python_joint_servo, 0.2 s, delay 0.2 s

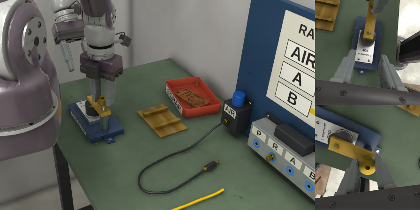R joints -53 29 52 75 0 24 -166, 293 117 898, 0 0 -100, 62 -79 0, 30. L joints 46 42 26 112 48 38 0, 280 269 923, 4 -62 -79, -100 -8 0, 45. Torso joints 802. Base. Camera 44 -676 1424, 38 74 -55, 90 -44 3
right.servo_j([-0.918, 0.511, 0.902, 1.305, 0.003, 0.424, -2.890])
right.gripper.move(0.030)
left.servo_j([0.801, 0.733, 0.450, 1.963, 0.846, 0.660, 0.000])
left.gripper.move(0.045)
torso.move(0.802)
base.move(0.000, 0.000, 0.000)

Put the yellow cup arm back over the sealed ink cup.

right.servo_j([-0.917, 0.556, 0.905, 1.276, 0.003, 0.402, -2.890])
right.gripper.move(0.000)
